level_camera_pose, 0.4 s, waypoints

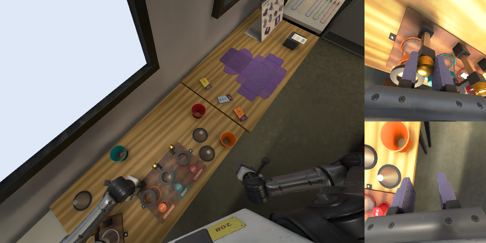R 316 733 40, 23 83 50, 91 0 -41, 40. L -240 782 -48, 0 100 -1, 38 1 93, 26. Base. Head -20 69. Camera 962, 0 93 36, 100 0 0
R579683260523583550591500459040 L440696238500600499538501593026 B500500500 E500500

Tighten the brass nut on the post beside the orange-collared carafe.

L440696238500600499595500530000 E501500
